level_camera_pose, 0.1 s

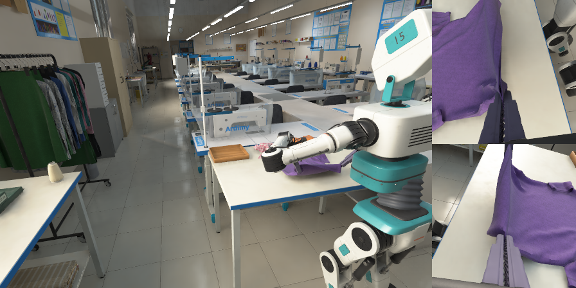R 730 669 1260, -75 66 -8, -19 -10 98, 3. L 440 656 1185, 42 87 25, 19 18 -96, 3. Base. Camera 743, -2 37 93, 100 5 0
R682667565425566492481490598003 L610664546542587525519518404003 B500500500

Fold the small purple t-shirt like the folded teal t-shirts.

R682667565425566492481490598006 L610664546542587525519518404001
